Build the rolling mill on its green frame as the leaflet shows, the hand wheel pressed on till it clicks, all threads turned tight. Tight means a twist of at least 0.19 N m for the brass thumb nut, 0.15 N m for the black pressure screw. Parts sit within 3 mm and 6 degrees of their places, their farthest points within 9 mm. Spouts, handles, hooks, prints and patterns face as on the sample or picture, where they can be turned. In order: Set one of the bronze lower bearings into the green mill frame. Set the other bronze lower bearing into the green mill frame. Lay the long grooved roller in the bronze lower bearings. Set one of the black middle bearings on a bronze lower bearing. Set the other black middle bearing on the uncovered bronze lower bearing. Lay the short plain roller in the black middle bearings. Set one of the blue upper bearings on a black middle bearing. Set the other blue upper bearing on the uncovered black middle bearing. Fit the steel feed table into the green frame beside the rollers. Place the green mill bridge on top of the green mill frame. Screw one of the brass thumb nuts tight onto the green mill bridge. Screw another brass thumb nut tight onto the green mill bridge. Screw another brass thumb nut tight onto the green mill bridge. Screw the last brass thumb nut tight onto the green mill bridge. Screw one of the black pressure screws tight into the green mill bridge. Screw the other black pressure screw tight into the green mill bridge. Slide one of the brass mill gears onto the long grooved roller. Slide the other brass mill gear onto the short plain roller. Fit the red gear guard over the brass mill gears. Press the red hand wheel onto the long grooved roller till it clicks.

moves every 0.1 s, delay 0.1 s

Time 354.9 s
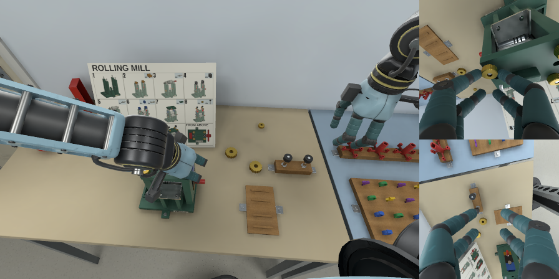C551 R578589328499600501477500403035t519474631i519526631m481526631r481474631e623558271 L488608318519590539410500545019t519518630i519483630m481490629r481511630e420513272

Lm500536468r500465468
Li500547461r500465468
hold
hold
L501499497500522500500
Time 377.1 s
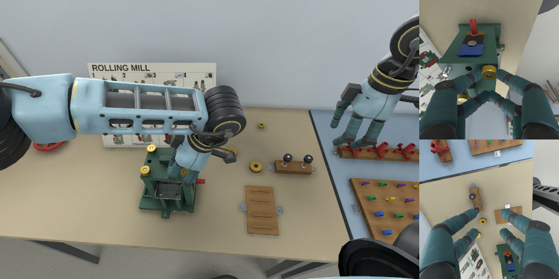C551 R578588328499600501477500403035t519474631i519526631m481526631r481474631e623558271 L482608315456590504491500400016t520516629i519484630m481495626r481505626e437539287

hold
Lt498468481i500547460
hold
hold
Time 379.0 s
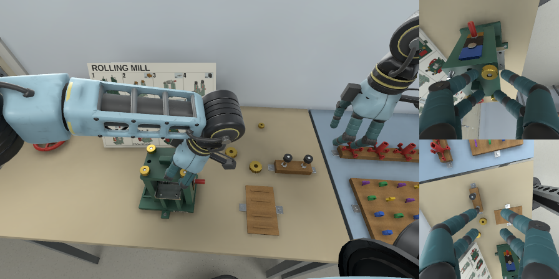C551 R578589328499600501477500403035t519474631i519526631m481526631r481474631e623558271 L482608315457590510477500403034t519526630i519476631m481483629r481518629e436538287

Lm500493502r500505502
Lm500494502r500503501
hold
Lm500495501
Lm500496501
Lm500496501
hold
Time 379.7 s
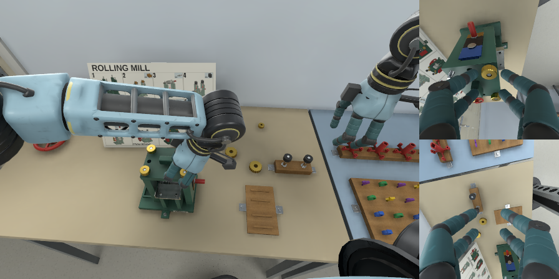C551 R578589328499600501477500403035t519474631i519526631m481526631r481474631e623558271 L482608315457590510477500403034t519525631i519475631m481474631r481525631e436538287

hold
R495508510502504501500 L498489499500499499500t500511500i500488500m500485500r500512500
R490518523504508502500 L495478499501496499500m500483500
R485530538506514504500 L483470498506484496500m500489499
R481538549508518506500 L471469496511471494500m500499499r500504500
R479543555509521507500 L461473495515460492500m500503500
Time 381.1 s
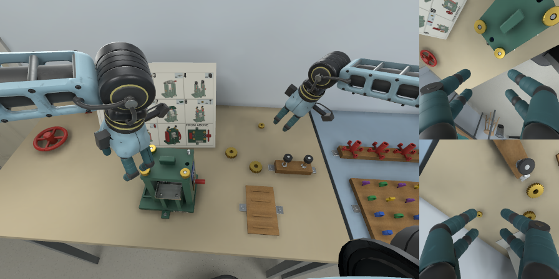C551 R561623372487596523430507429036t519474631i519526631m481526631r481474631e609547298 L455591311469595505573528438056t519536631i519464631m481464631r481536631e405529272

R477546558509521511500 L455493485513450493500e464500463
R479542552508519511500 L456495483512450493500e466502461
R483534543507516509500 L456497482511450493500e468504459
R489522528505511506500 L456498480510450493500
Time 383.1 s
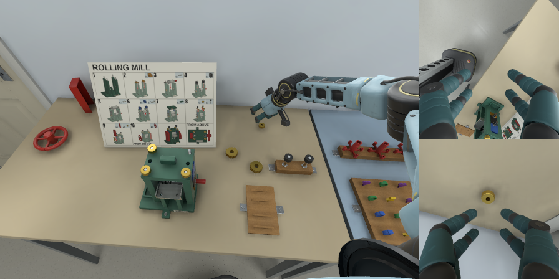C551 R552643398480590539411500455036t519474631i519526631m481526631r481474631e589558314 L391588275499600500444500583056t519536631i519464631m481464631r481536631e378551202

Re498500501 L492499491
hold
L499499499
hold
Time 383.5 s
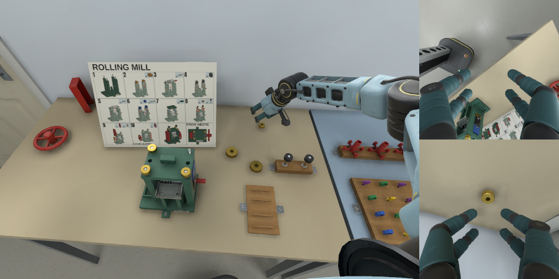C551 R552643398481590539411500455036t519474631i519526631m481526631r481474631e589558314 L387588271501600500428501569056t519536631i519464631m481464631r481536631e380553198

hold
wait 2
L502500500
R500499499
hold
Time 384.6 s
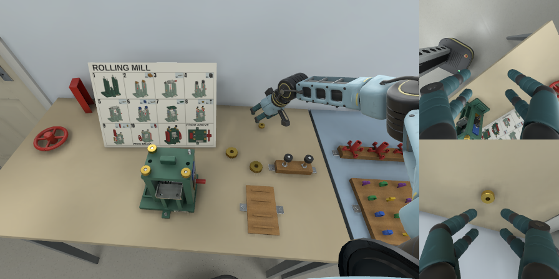C551 R551644398481590539411500455036t519474631i519526631m481526631r481474631e589558314 L387589271501600500428501569056t519536631i519464631m481464631r481536631e380553198

R501524499
R501517499
Rt500507500i500494500m500494500r500506500
Rt500503499i500498499m500498499r500502499
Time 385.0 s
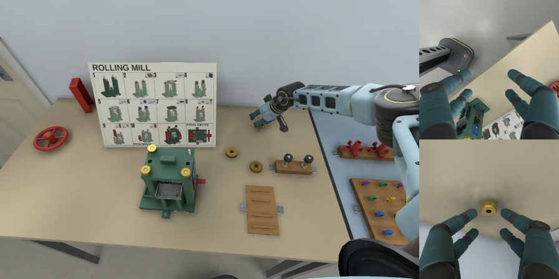C551 R552651398480590539411500455036t519474631i519526631m481526631r481474631e587562315 L387589271501600500428501569056t519536631i519464631m481464631r481536631e380553198

Rt500506499i500490498m500490498r500510498
Rt500505500i500495500m500495500r500505500
hold
Rt500499500i500502501m500497501r500503501
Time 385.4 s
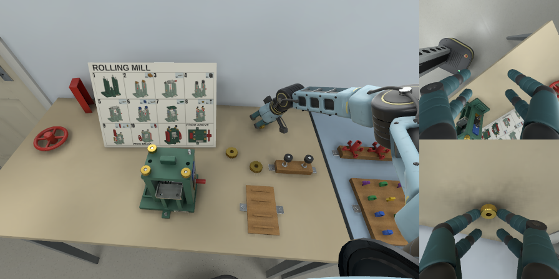C551 R552652398480590539411500455022t519480631i519519630m481519630r481481630e586563315 L387589271501600500428501569056t519536631i519464631m481464631r481536631e380553198

Rm500496500r500504500
Rt500506498i500491497m500493498r500507498
Rt500512496i500483494m500487494r500513494
Rt500515495i500478491m500482492r500517492
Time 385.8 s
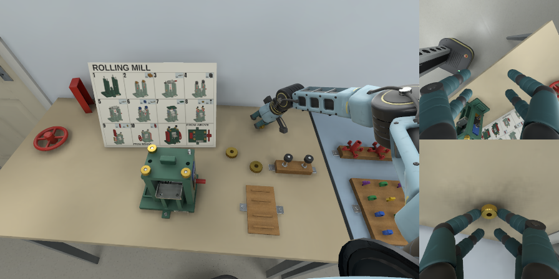C551 R552652398480590539411500455022t519481631i519519631m481515631r481485631e586563315 L387589271501600500428501569056t519536631i519464631m481464631r481536631e380553198

Rm500486493
Rt500514495i500479491m500491496
hold
hold
hold
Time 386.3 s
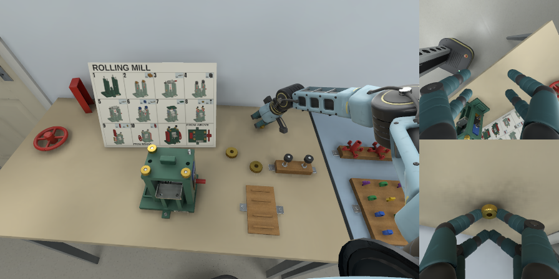C551 R552652398480590539411500455018t518484630i519517631m481505627r481494627e586563315 L387589271501600500428501569056t519536631i519464631m481464631r481536631e380553198

hold
R501491499
R500482498500499500500
R498471496502490496500
R494463493504479490500
R491461490506468484500
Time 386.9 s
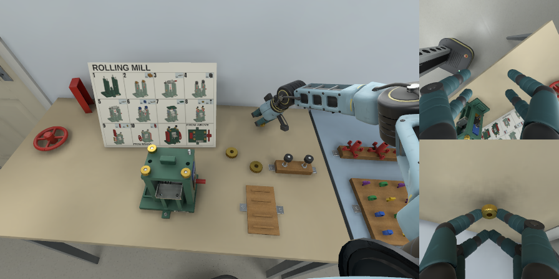C551 R552648398480590539412501452018t518484630i519517631m481505627r481494627e588560314 L387589271501600500428501569056t519536631i519464631m481464631r481536631e380553198

R489463488507461480500e509476497
R487466487508456479500e507478498
R487467486509454478500
R487468486509453478500
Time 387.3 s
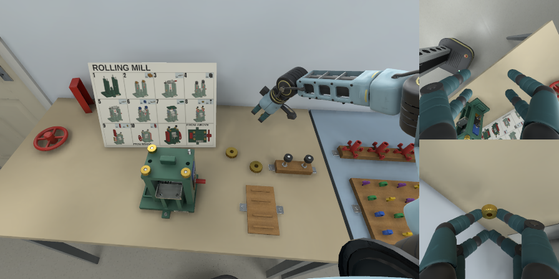C551 R549636395482590539438521424018t518484630i519517631m481505627r481494627e592553313 L387589271501600500428501569056t519536631i519464631m481464631r481536631e380553198

R488467486509453477500
R488467486508453477500 L501499499
R487467486508453477500
R487468486507454477500
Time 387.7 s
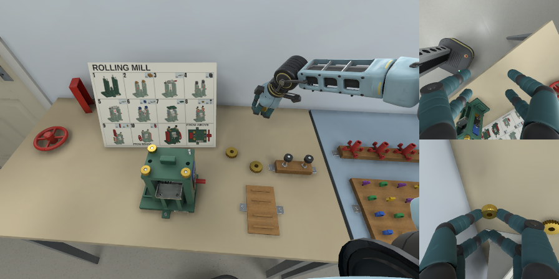C551 R545626391484590540491539408018t518484630i519517631m481505627r481494627e595547311 L387589271501600500428501569056t519536631i519464631m481464631r481536631e379553198

R487468486507453477500
R487468486507453477500e500484498
R487468486507453477500e500482497
R487468486506453477500
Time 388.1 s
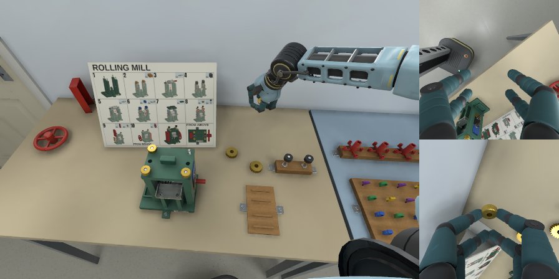C551 R540616387487591540546541422018t518484630i519517631m481505627r481494627e596543310 L387589271501600500428501569056t519536631i519464631m481464631r481536631e379553198

R487467486506453477500
R487467486506453477500
R487468486506453477500
R485473484506453477500
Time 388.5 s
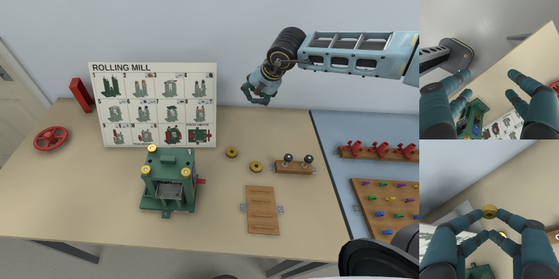C551 R536606382489591541587528460018t518484630i519517631m481505627r481494627e597537309 L387589272501600500428501569056t519536631i519464631m481464631r481536631e380553198

R483479482505453476500
R479486479505453476500e492487502
R477493476504453476500e488487504
R475497475503453477500
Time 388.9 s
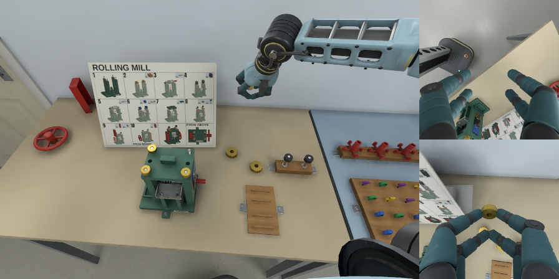C551 R531598377492591542599504510018t518484630i519517631m481505627r481494627e596534309 L387589272501600500428501569056t519536631i519464631m481464631r481536631e379553198

R475499474502453476500
R475499474502453476500
R474499473502453476500
R474500473503453477500e481488506
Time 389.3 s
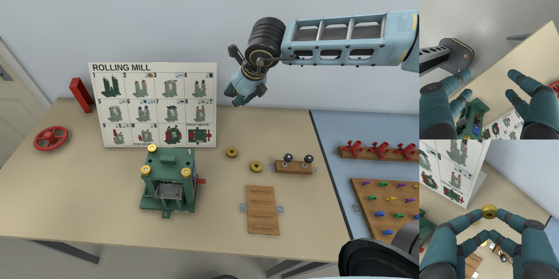C551 R523597369494591541579479558018t518484630i519517631m481505627r481494627e591530310 L387589272501600500428501569056t519536631i519464631m481464631r481536631e380553198

R474500473503453477500
R475499473503453477500
R475499473502453476500
R475499473501453476500
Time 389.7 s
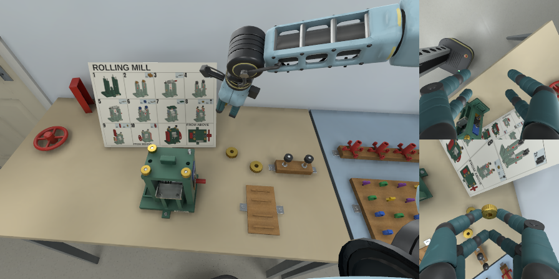C551 R515598361497591542533461586018t518484630i519517631m481505627r481494627e586526312 L387589272501600500428501569056t519536631i519464631m481464631r481536631e380553198

R474499474501454476500
R474499474500454476500e472488505
R474499473500453476500e471488504
R475499473499453476500e471488503
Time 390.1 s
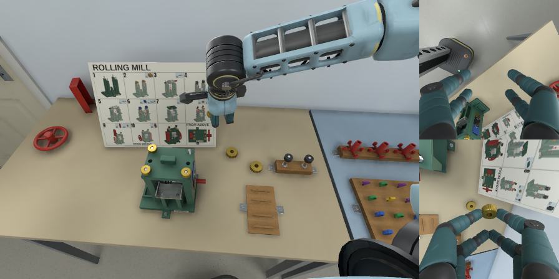C551 R506597353499591543476459588018t518484630i519517631m481505627r481494627e578523314 L387589272501600500428501569056t519536631i519464631m481464631r481536631e380553198

R475499473499453476500
R475499474499453476500
R475500474499453476500
R475501474499454476500
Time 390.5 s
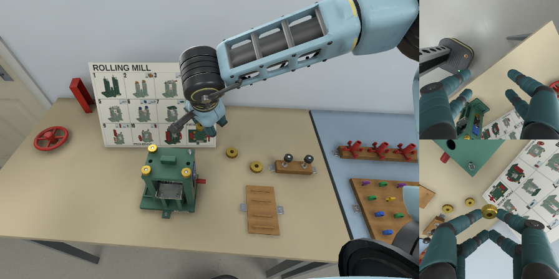C551 R498597345502590543426472562018t518484630i519517631m481505627r481494627e568520314 L387589272501600500428501569056t519536631i519464631m481464631r481536631e380553198

R476504474499456477500
R482510480499465483500
R489516486499477489500
R495514493
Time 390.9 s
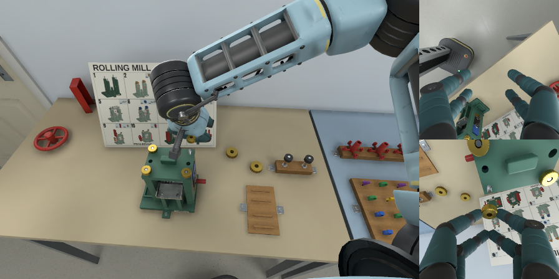C551 R490599337504590543402495520018t518484630i519517631m481505627r481494627e559519315 L387589272501600500428501569056t519536631i519464631m481464631r481536631e380553198

R499509497500495498500
hold
hold
hold
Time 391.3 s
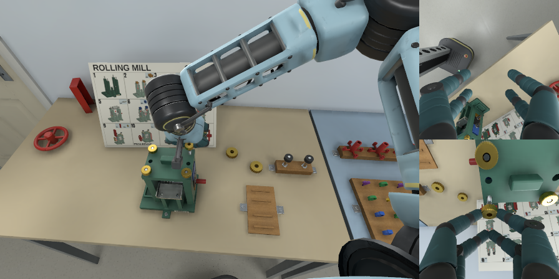C551 R489602335504590543400500509018t518484630i519517631m481505627r481494627e556520315 L387589272501600500428501569056t519536631i519464631m481464631r481536631e380553198

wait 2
R502501499
R502503498499500501500
R502504498
R502505498499500501500
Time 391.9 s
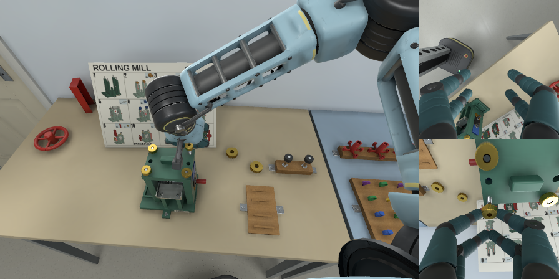C551 R489603335504590543400500509018t518484630i519517631m481505627r481494627e556520315 L387589272501600500428501569056t519536631i519464631m481464631r481536631e380553198

R501506498
R501506499
R501506499500500501500e497501500
R501506499
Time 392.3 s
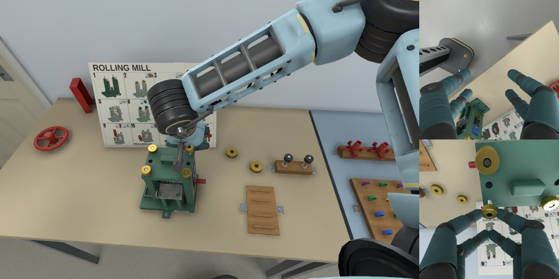C551 R489605335503591542400499509018t518484630i519517631m481505627r481494627e556521316 L387589272501600500428501569056t519536631i519464631m481464631r481536631e380553198

R502505499
R502504499
hold
hold
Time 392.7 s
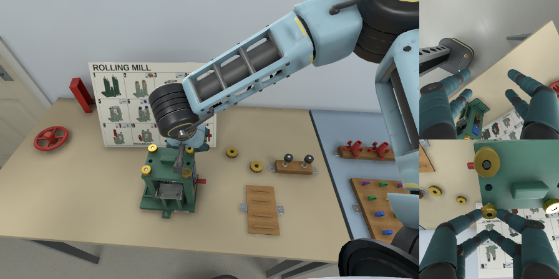C551 R489606335502590543400498509018t518484630i519517631m481505627r481494627e556521316 L387589272501600500428501569056t519536631i519464631m481464631r481536631e380553198

hold
hold
R504499498500523500500t500522490i500466481m500480488r500520488
R506499497500547500500t500532481i500454464m500468473r500533473
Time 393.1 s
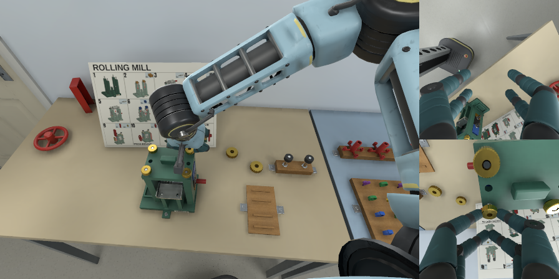C551 R489607335503591542401498510017t518484630i519518631m481505627r481494627e556521316 L387589271501600500428501569056t519536631i519464631m481464631r481536631e380553198

R507500495500566500500t500533479i500452461m500466470r500535470
R506499494500573500500i500451459m500466469e462511499
R505499493500575500500t501533479r500534470e467513499
R504499492500576500500e472515500
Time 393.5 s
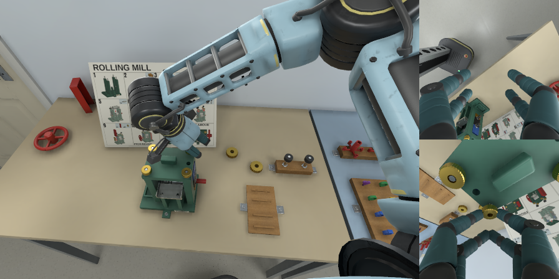C551 R491607334529591531429499571016t518485630i519517631m481505626r481495626e547524316 L387589272501600500428501569056t519536631i519464631m481464631r481536631e380553198

R503499492500576500500e480517501 Le501503501
R501499492500576500500e487516502
R499499492501576499500
R498499492501576499500
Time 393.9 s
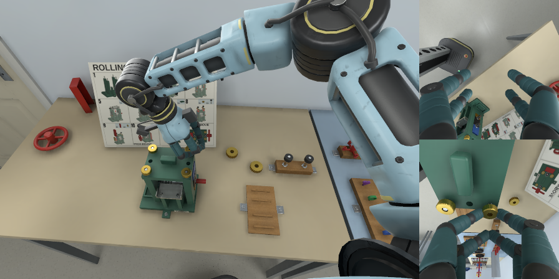C551 R492607331542591499505499600016t519485630i519517631m481505626r481495626e539528316 L387589272501600500428501569056t519536631i519464631m481464631r481536631e380554198

R497499493500577499500
R496500494500577500500
R495499496500577500500e527503507
R495499497500577500500e533496505
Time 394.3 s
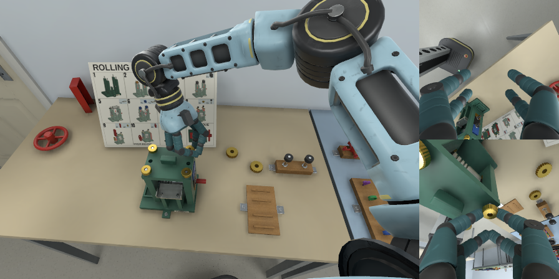C551 R490607328528591468578499563016t519485630i519517631m481505626r481495626e542532318 L387589271501600500428501569056t519536631i519464631m481464631r481536631e380554198

R495499499500577500500e539490502
R495499501500577500500
R495499502500577500500
R496500503500577500500e546487494
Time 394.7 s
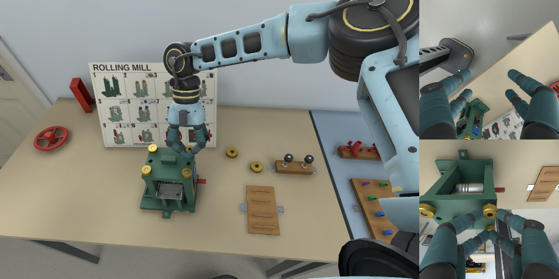C551 R487607327495591458599498483016t519485630i519517631m481505626r481495626e554530319 L387589271501600500428501569056t519536631i519464631m481464631r481536631e380554198

R497500504500577500500e546489492
R499500505500577500500e543491491
R500500506500577501500e538492490
R502499506500577501500e529493491
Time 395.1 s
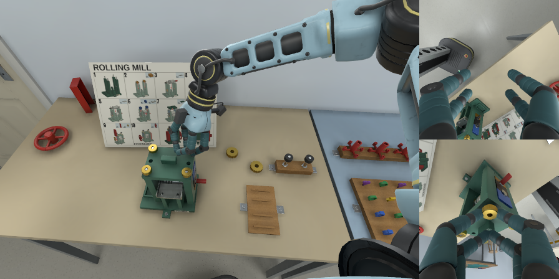C551 R485607330466591477553498415016t519485630i519517631m481505626r481495626e568526317 L387589272501600500428501569056t519536631i519464631m481464631r481536631e380554198

R502499506500576502500e510479488
R503499505500576502500e485461483
R505499504500575502500e469456482
R506500503500571501500t499527485i501457470m500471477r500529477e472475492
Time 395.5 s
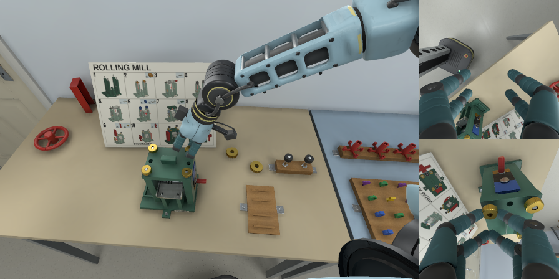C551 R484607333460591510471498404016t519485630i519517631m481505626r481495626e572520314 L387589272501600500428501569056t519536631i519464631m481464631r481536631e380554198

R506499501501553501500t500511496i500481492m500487493r500513493e484495500
R504499500502531501500t500499500i500501500m500501500r500499500e495506505
Rt501497500i500503500m500503500r500497500e499507504
Rt501496500i500505500m500504500r500496500
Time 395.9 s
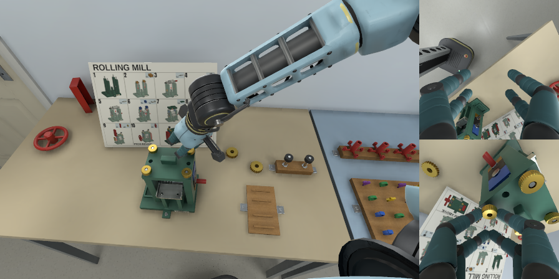C551 R486607334471591530425498433020t519483630i519519631m481506627r481493627e566515312 L387589272501600500428501569056t519536631i519464631m481464631r481536631e380554198

Rt500494500i500506500m500511502r500489502
Rt500495501i500505500m500513503r500488503
Ri500501500m500512503r500488503
R501499499500497500500m500508502r500492502
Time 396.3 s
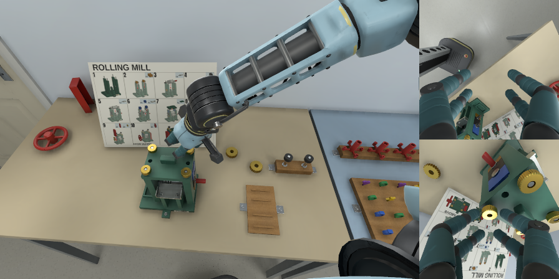C551 R486607334471591531424499435031t519477631i519525631m481517629r481483629e566516313 L387588272501600500428501569056t519536631i519464631m481464631r481536631e380554198

R500497497501478500500e522520507
R499494494502455501500m500503501r500497501
R499493493502436501500e545543509
R500492494502427501500e536548509
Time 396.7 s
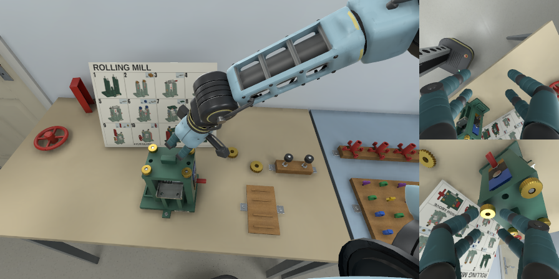C551 R485606333464591523445499417031t519477631i519524631m481523631r481477630e571520314 L387589272501600500428501569056t519536631i519464631m481464631r481536631e380554198

R501494494501423501500e522548510
R502496494500421502500e504542511
R502497493500420502500
R503498492499419503500
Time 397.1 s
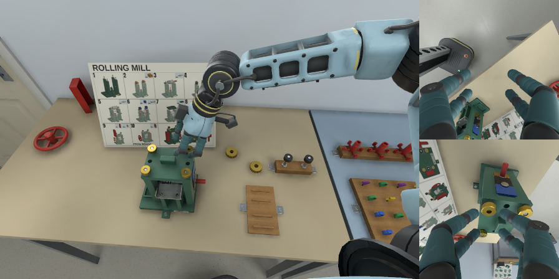C551 R485605331460591490524499403031t519477631i519524631m481523631r481477631e579534317 L387589272501600500428501569056t519536631i519464631m481464631r481536631e379554198

R504498492499419502500
R505499493499420502500
R506499494499420501500
R507499496499420501500e442504505
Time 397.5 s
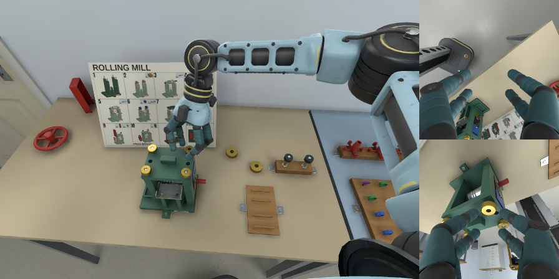C551 R487604328481590461590500456031t519477631i519524631m481523631r481477631e569542321 L387589271501600500428501569056t519536631i519464631m481464631r481536631e380554198

R508499498499420501500e443499501
R508499500500421500500e448495497
R508499502500421500500e455495495
R507499503501421500500e463493494
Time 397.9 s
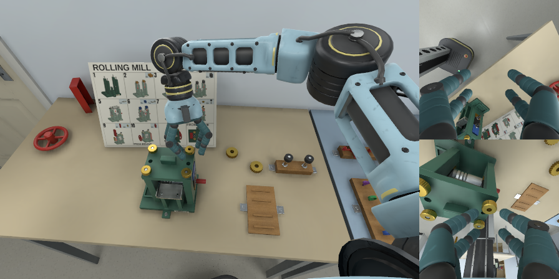C551 R490604328517590460592501540031t519477631i519524631m481523631r481477631e553543322 L387589271501600500428501569056t519536631i519464631m481464631r481536631e380554198

R507499505500421500500
R505499505500421499500
R504499506500421499500
R502499506501421500500
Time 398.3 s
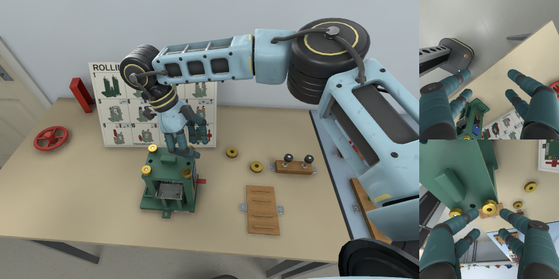C551 R492605330542590487529500596031t519477631i519524631m481523631r481477631e543541320 L387589271501600500428501569056t519536631i519464631m481464631r481536631e380554198

R500499506500421500500
R499499506500421500500
R498501505500421500500e524483500
R496504504500421500500e532487501
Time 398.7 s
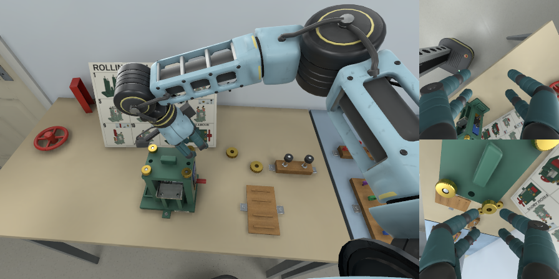C551 R491605333536590524445500584031t519477631i519524631m481523631r481477631e545537320 L387589272501600500428501569056t519536631i519464631m481464631r481536631e380554198

R495506502500421500500e538491501
R495507501500424499500t500504500i500496500m500495500r500504500e542497501
R497505499501443500500t500506499i500494499m500494499r500506499e535499500
R499503498501466500500t500514496i500479493m500479493r500521493e521499499
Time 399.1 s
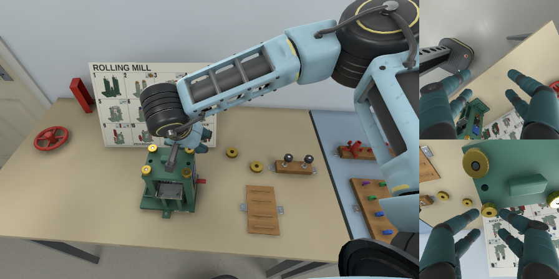C551 R489607335506590543401500514027t519479631i519522631m481521631r481478631e556533320 L387589272501600500428501569056t519536631i519464631m481464631r481536631e380554198

Rt500504500i500496500m500496500r500504500
R500500499t500497501i500502500m500498501r500501501
Rt500499500i500499500r500497502
Rt500515494i500477490m500481491r500519491
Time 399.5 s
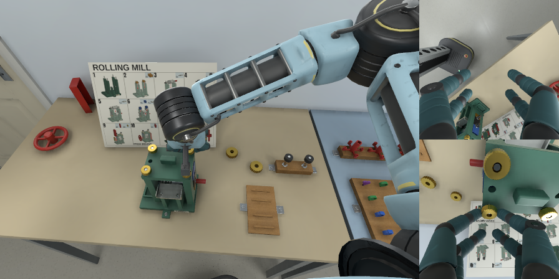C551 R488607335497590544400500494022t519481631i519520631m481513630r481486630e561533320 L387589272501600500428501569056t519536631i519464631m481464631r481536631e380554198

Rt500528485i500459475m500463474r500537475
Rt499534478i500453462m500459463r500541464
Rt499532480m500465468r500535469
Rt500532480i500453462m500464468
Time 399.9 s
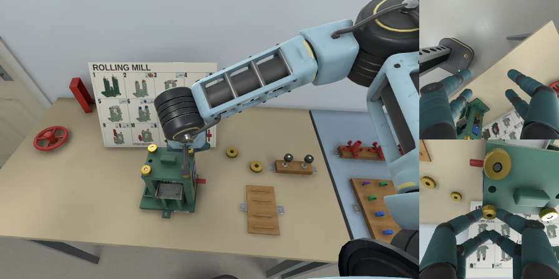C551 R488607335497590544400500494016t519485629i519517630m481505627r481496626e561533320 L387589272501600500428501569056t519536631i519464631m481464631r481536631e380554198

R501499499
hold
hold
R503499499500524500500
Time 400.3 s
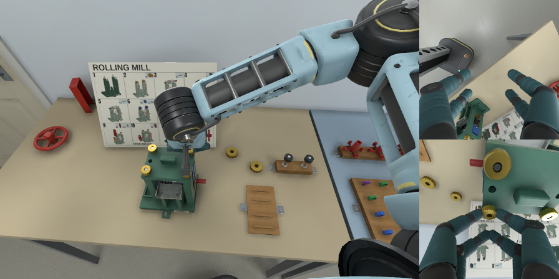C551 R488607335497590544400500494016t519485629i519517630m481505627r481496626e562533320 L387589272501600500428501569056t519536631i519464631m481464631r481536631e380554198

R505499498500548500500
R507499497500568500500
R507499496500575500500
R506500495500578500500
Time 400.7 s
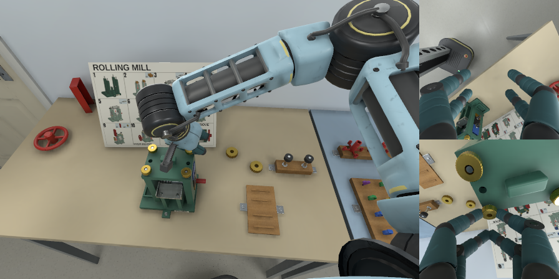C551 R490607335518590539409500542016t519485629i519517630m481505627r481496626e554534321 L387589272501600500428501569056t519536631i519464631m481464631r481536631e380554198

R506499494500579499500
R504499493500579499500
R503499492500579499500
R502499492500579500500e492514501
